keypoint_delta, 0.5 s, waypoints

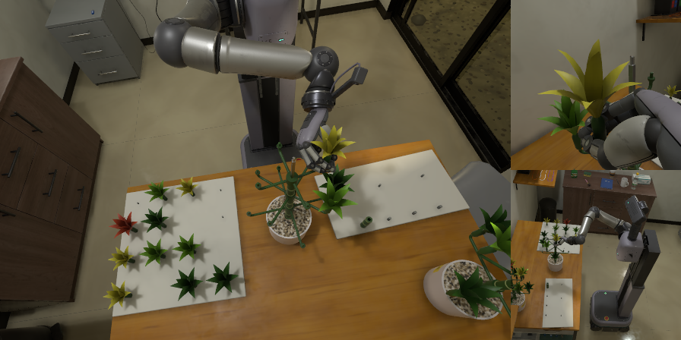R 108 448 238, 49 56 -67, -81 1 -58, 0, tips 11 36 101, 19 41 103, 4 42 102, -8 36 47. Base. Camera 807, -8 88 47, 100 9 0

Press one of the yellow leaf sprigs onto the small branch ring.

R491483501504500503497500498t502493502i501509502m501508502r500500504 B500500500
